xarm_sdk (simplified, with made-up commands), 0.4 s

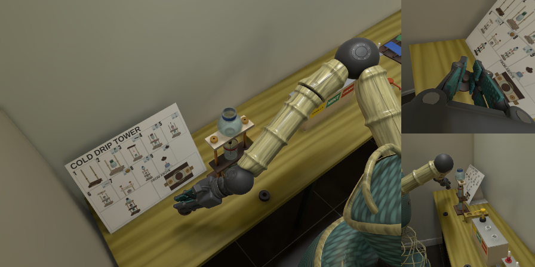R 483 345 928, 29 76 -58, 93 -36 -1, 16. Camera -29 366 1885, 62 -14 -77, -35 -93 -10
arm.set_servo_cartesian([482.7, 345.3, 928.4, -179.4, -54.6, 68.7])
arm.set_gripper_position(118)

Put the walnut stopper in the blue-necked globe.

arm.set_servo_cartesian([509.8, 296.0, 1015.8, -179.7, -54.7, 61.4])
arm.set_gripper_position(68)
